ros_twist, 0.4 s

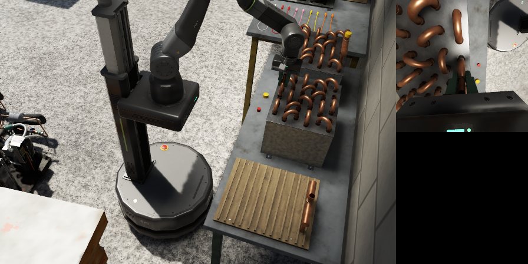R 534 128 254, 0 3 -100, -100 1 0, 16. Base. Camera 601 -1128 1254, -23 64 -73, 94 33 0

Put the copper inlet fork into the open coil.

twist: {linear: {x: -0.001, y: 0.000, z: -0.046}, angular: {x: 0.05, y: 0.01, z: 0.00}}
gripper: {position: 0.000}
cmd_vel: {linear: {x: 0.000, y: 0.000}, angular: {z: 0.000}}
